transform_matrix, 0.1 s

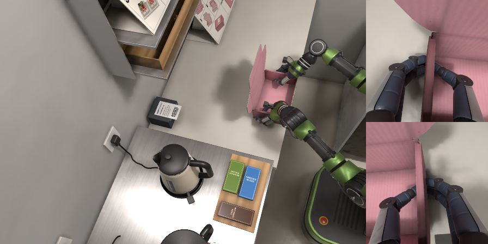R 588 -323 29, 64 3 -76, 5 -100 1, 4, tips 0 -17 142, 12 4 146, -12 4 146. L 605 -89 27, 64 5 -77, 6 -100 -1, 4, tips 0 13 141, 12 -8 147, -12 -8 145. Base. Camera 471 605 1386, 30 -36 -88, -91 -38 -16
right matrix: 0.763 0.046 0.645 0.588 0.039 -0.999 0.025 -0.323 0.645 0.006 -0.764 0.029; gripper: 0.004; thumb: 0.000 -0.017 0.142; index: 0.012 0.004 0.146; middle: -0.012 0.004 0.146
left matrix: 0.765 0.060 0.642 0.605 0.040 -0.998 0.046 -0.089 0.643 -0.009 -0.766 0.027; gripper: 0.004; thumb: 0.000 0.013 0.141; index: 0.012 -0.008 0.147; middle: -0.012 -0.008 0.145
base: 0.000 0.000 0.000

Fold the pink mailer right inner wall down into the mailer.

right matrix: 0.765 0.055 0.641 0.603 0.042 -0.998 0.036 -0.317 0.642 -0.001 -0.766 0.023; gripper: 0.001; thumb: 0.000 -0.008 0.139; index: 0.012 -0.012 0.138; middle: -0.012 -0.012 0.137
left matrix: 0.765 0.054 0.642 0.618 0.040 -0.999 0.037 -0.093 0.643 -0.003 -0.766 0.021; gripper: 0.000; thumb: 0.000 0.004 0.137; index: 0.012 0.006 0.140; middle: -0.012 0.008 0.138
